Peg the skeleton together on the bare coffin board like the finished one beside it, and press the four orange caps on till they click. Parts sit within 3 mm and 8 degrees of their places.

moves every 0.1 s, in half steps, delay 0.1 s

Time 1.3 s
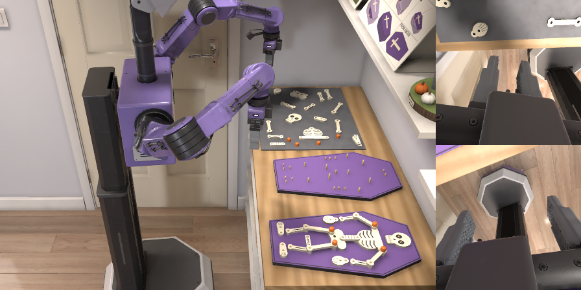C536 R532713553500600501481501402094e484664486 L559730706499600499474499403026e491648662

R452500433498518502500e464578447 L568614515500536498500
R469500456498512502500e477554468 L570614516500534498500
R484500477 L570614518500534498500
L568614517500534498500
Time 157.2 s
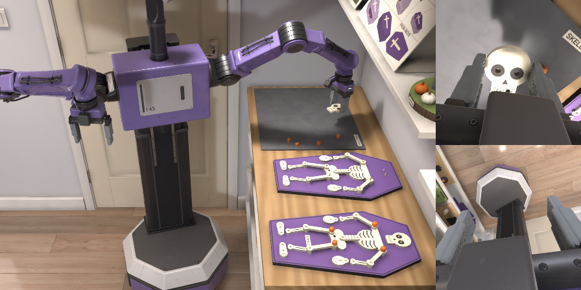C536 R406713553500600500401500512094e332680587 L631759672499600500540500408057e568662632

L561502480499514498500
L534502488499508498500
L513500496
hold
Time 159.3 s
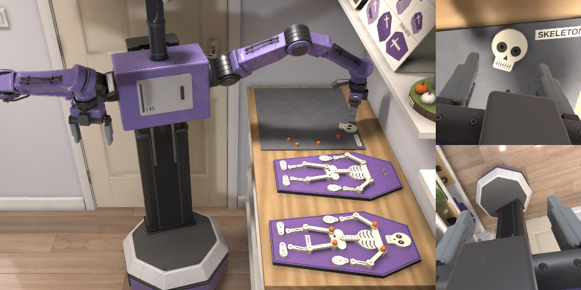C536 R406713553500600500401500512094e332680587 L642766665500600500465500406072e574669640

L500512500
L499504498500504500500
L500500500
hold
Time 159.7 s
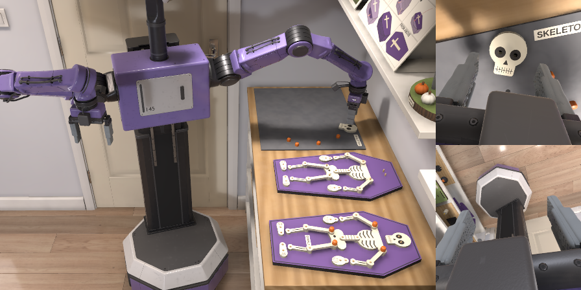C536 R406713553500600500401500512094e332680587 L642768665500600500461500408072e575669640

hold
L500514500
L498532501500502500500e509518496
L498548501
L500554500
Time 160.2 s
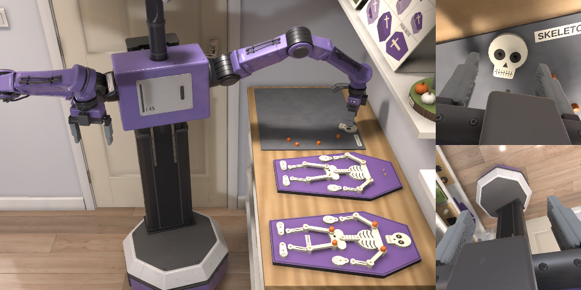C536 R406713553500600500401500512094e332680587 L642772665500600500460500408072e576672640

L500546500
L500536500
L500520500
L500512500499500498460
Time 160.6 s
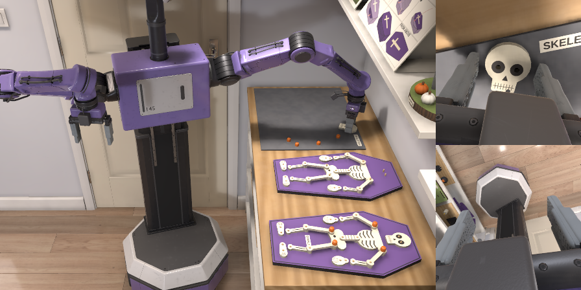C536 R406713553500600500401500512094e332680587 L642779665499600500460500408072e578675641

L500504500500500500460
L500502500500500500460
L500500500500500500490
L500500500500500500490
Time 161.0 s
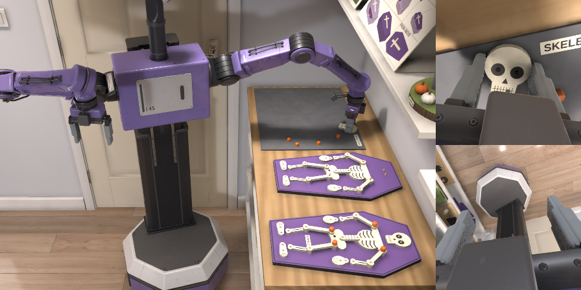C536 R406713553500600500401500512094e332680587 L642780665500600500460500409057e578676641

L500494500500500500490
L500482500
L504456500500494500500
L508430498500486500500
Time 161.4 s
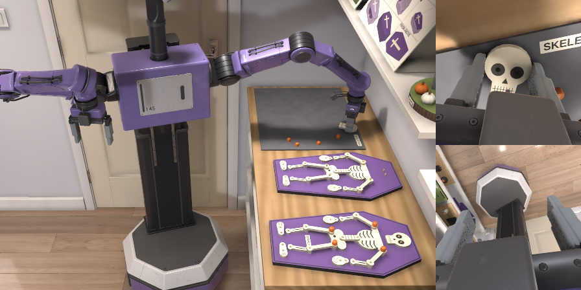C536 R406713553500600500401500512094e332680587 L642778665500600500460500408057e578675641

L522410494500468500500
L531408492500452500500
L546428489500436500500
L551456491500428500500
